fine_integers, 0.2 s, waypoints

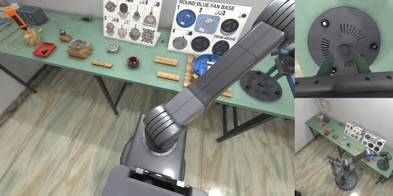R 511 -512 895, 0 0 -100, 100 -2 0, 48. Base. Camera -103 15 1432, 50 14 -86, 26 -97 0
51110,-51210,89493,-22381,-22039,6,4786,0,0,0

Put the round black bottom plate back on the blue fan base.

51222,-51398,87581,-22329,-22178,3,4786,-1,5,0
